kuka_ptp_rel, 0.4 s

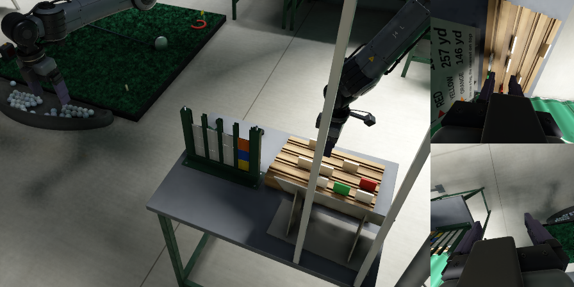R joints 16 5 18 84 -1 -100 -19, 501 -405 357, 0 0 -100, 0 -100 0, 94. L joints 53 57 -123 97 -26 -25 28, 240 356 189, -1 0 -100, -100 3 1, 32. Torso joints 786. Base. Camera 1054 428 1022, -61 -34 -72, -43 90 -6

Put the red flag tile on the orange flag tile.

R: PTP_REL {A1 0.00, A2 0.00, A3 0.00, A4 0.07, A5 0.00, A6 -0.08, A7 0.00}
L: PTP_REL {A1 -7.93, A2 0.71, A3 1.38, A4 -15.70, A5 8.63, A6 11.78, A7 -9.39}
